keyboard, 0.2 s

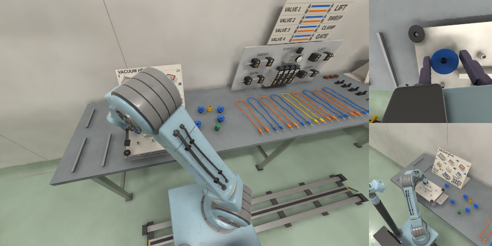R -285 529 422, -16 92 37, 94 2 34, 52. Base. Camera 624, 0 75 66, 100 0 0

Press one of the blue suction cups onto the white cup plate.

> a1 r6
